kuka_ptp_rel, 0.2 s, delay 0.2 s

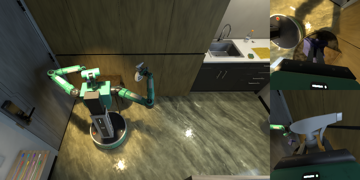R joints 89 126 -80 120 -2 47 -80, 373 -509 1123, 76 65 0, 65 -76 0, 51. L joints 112 52 -109 121 -79 81 -16, 486 222 900, 0 -1 -100, 99 14 0, 11. Torso joints 508. Base. Camera -1002 -382 2374, 63 -4 -78, -8 -100 -2

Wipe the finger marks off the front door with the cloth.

R: GRIP(46.1)
L: GRIP(6.1)
SET_base({forward -0.9, left 0.1, turn_left -4.30})
